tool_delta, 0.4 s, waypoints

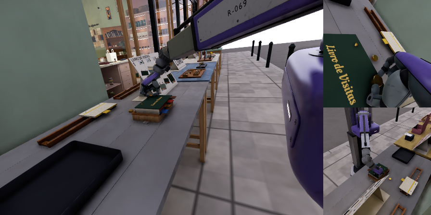R -86 246 739, 1 100 1, -99 1 -13, 3, tips 18 30 104, 18 65 105, 7 32 71, -8 28 65, -17 31 56. Base. Camera 1107, -5 39 92, 99 12 0

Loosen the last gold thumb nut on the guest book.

R501503501498501389497t501513494i502488493m500500500r500501500l500500501 B500500500
